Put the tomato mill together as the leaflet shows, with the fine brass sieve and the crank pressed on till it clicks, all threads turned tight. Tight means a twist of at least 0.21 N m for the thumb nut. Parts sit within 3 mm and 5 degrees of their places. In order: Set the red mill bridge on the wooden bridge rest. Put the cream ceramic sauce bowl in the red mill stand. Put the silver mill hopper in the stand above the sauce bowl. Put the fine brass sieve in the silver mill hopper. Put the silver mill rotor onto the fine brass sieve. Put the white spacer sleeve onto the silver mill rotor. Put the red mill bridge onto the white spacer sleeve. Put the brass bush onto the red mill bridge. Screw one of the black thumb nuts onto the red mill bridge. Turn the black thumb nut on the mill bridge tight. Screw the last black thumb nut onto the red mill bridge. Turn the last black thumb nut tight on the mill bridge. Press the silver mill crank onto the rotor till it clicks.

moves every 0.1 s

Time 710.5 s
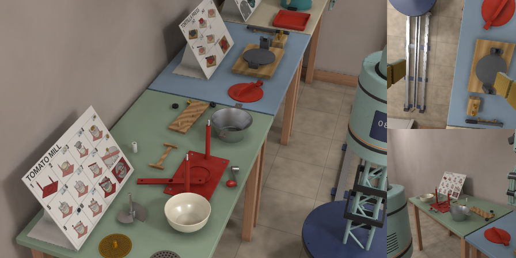C536 R633723796500600500407500538176e656543730

hold
R500502500
R500506500e500506500
R500513500e500513499
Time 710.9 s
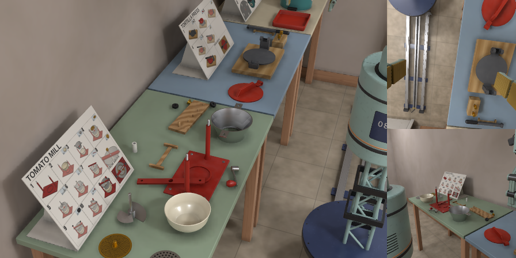C536 R633725796500600500407500538176e656544731

R500519500e500519499
R500523500e500522501
R500527500e499524504
R500525500e499523503
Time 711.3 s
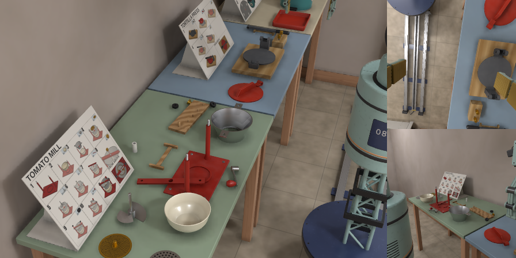C536 R633735796500600500407500538176e655553732

R500522500e500521501
R500518500e500519498
R500520500e500520499
R499521500e500521500
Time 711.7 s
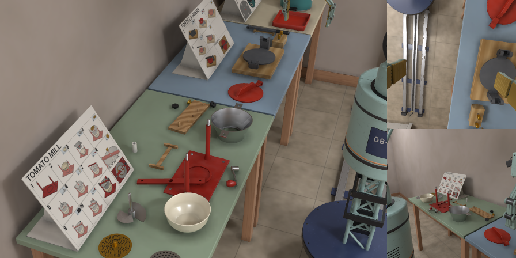C536 R633743796500600500407500538176e655562732

R500520500e500521499
R500520500e501521499
R500522500e500522500
R500522500e500522500
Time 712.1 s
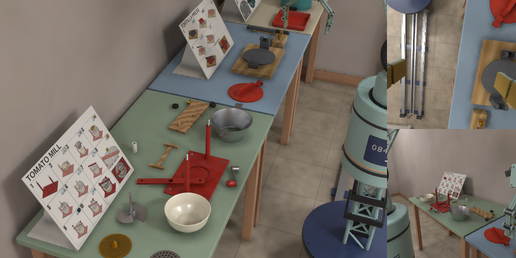C536 R633753796500600500407500538176e655571732

R500521500e500521499
R500520500e500521499
R500522500e500521500
R500521500e500521500
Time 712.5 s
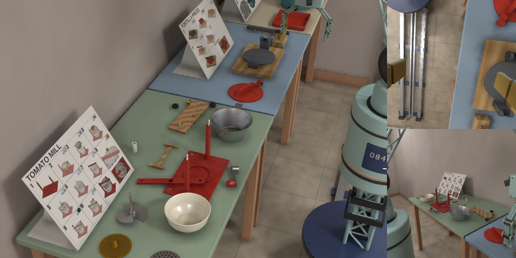C536 R633762796500600500407500538176e655580732

R500516500e501519497
R500510500e502513495
R500504500
hold
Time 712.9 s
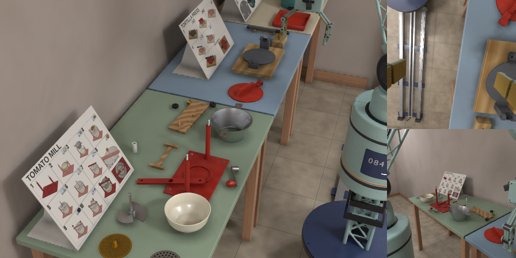C536 R633765796500600500407500538176e656585730

hold
hold
hold
R493500491500502500460
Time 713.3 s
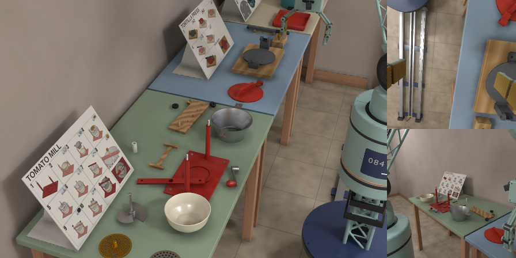C536 R633766795500600500408500538176e656585730

R485499481500503500460
R475497470501505500460
R469497462500507500460
R465496457500508500460
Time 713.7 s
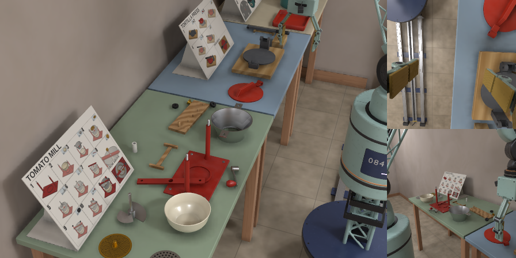C536 R621764782500600501411500546130e650582723

R464497457500508500460
R464497457499508500460
R464497456499507500460
R464497456499507501460
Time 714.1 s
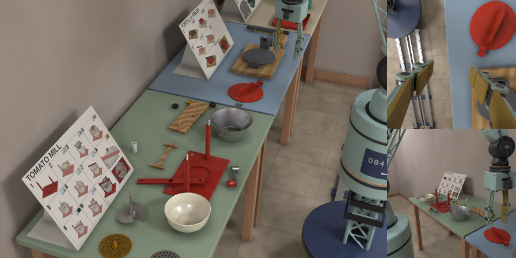C536 R606763764502600503417500556072e641579712

R464497456498508501470
R464497457498508501500
R464497457498508501500
R465496456498508501500
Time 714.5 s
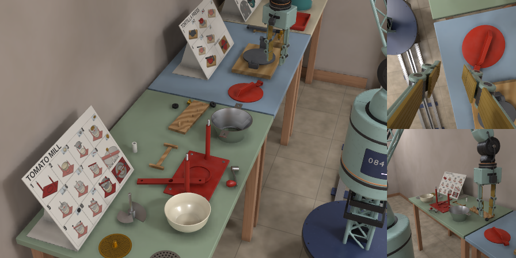C536 R591762746503600503424500566050e632576701

R464497456498508501500
R463497456498508501500
R464497457498508502500
R464497457498507502500
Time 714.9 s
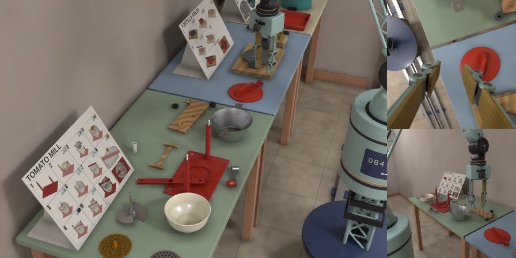C536 R578760730503600503432500573050e624575689

R464497456498507501500
R463497457498508501500
R464497457498508501500
R464496456498508501500
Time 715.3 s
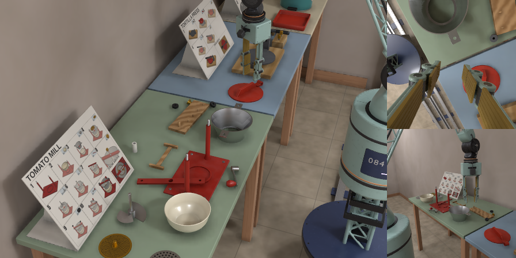C536 R561759710504600503442500581050e616576679

R463497456498508501500
R463497456498508502500
R464497457498508502500
R464497456498508501500
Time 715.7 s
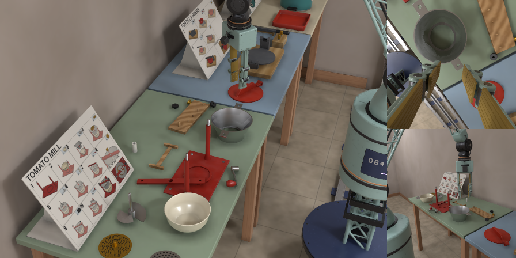C536 R546757691504600504452499588050e609577668

R463497457498508501500
R463497457498507501500
R464497456498507501500
R463498457498507501500
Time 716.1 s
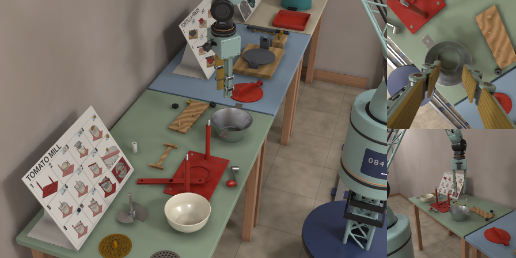C536 R530756673505600503462499592050e601580658

R463498457499508501500
R463497457499508501500
R463499456498508501500
R463501456498508501500
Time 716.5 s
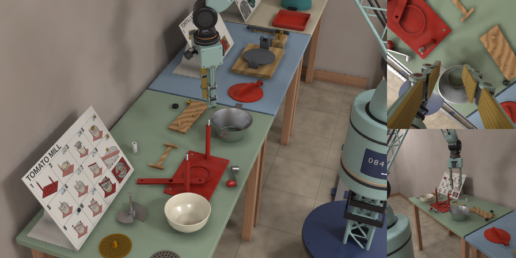C536 R515755655506600503473498596050e593585648

R464502456498509501500
R463505456498509501500
R463508457498508501500
R463510458498507501500
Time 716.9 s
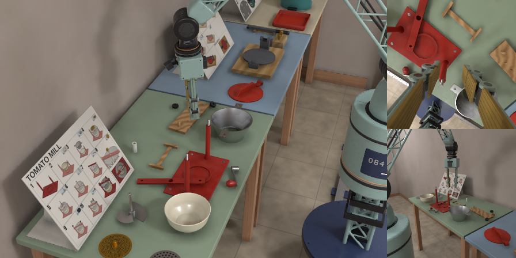C536 R500757637507600502485499599050e583592639

R464513458498507501500
R466518459498508501500
R466524461499508502500
R469532464499507502500
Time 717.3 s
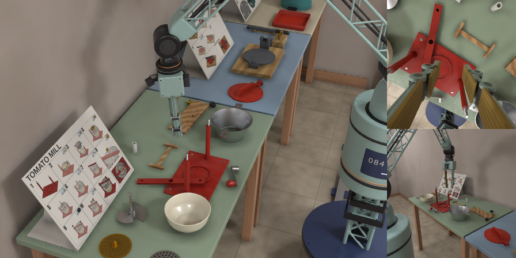C536 R487764622508600502495499600050e571604629

R473537468498505502500
R476544472498504502500
R478547476499504502500
R480548478499504502500
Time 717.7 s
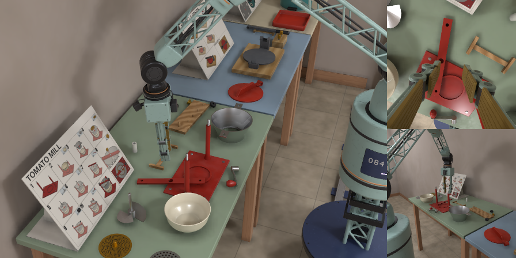C536 R476783608509600501503498600050e558619622

R482545479498504502500
R486535485498503502500
R490525490499502502500
R494512495
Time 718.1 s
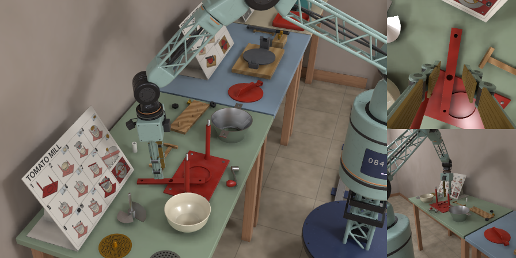C536 R471796602509600500507499600050e550632617

hold
hold
hold
R501509502
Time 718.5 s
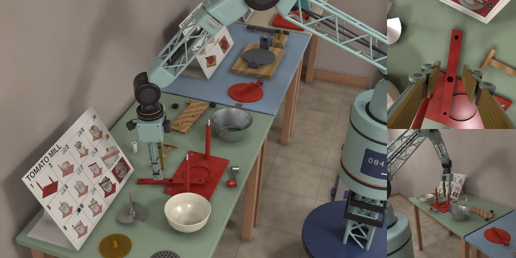C536 R470797602507600500507500600050e550633617

R500517502
R500521502
R500518501
R501513501
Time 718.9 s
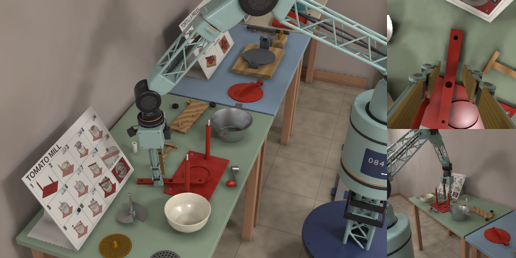C536 R471805603507600500507500600050e547637617

R501511500
R501506500
hold
R500500500
hold
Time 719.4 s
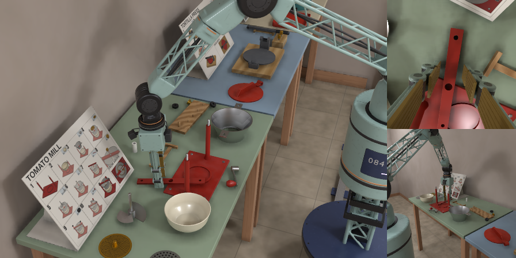C536 R471807603507600500507500600050e546638617

R500500500500500500464
hold
hold
hold
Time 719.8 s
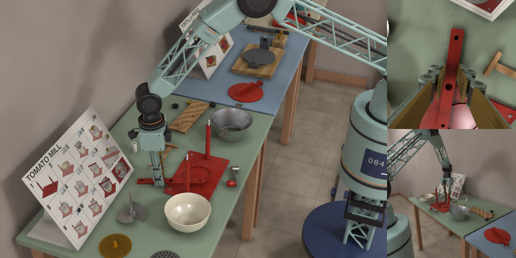C536 R471807603507600500507500600025e547638617

hold
hold
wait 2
R500492500
R500484500500498500500
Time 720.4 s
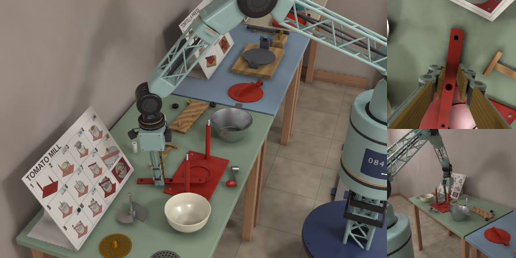C536 R471806603507600500507500600025e547638617

R500481501500491501500
R499485502500485501500
R500489505499483500500
R500490507499483500500
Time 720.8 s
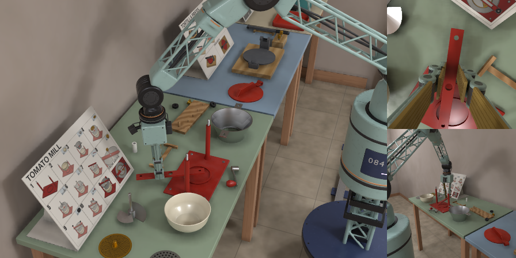C536 R471799604505600500489500599025e550633618

R500493509499482500500
R499493511500482500500
R499496514500482500500
R499497516500483500500
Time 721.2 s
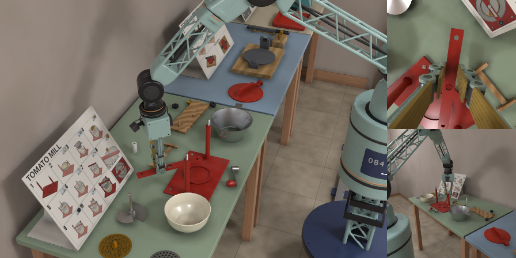C536 R471797608505600501463501593025e551631621

R499499517500483501500
R499500518500482501500
R499501518500482501500
R499501518500482501500
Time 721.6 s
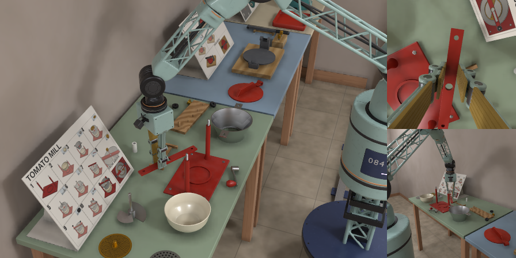C536 R470797615503600501442501582025e551629625

R500501518500483501500
R499501518500483501500
R499501518500482500500
R499501518500482500500
